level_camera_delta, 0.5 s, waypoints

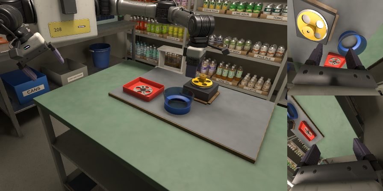R -318 265 611, 43 90 10, -82 44 -37, 94. L 206 312 718, 0 100 0, -47 0 -88, 66. Base. Camera 468, 1 51 86, 100 -2 0

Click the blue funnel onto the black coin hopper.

R500500500500500498500 L442529446500500500500 B500500500
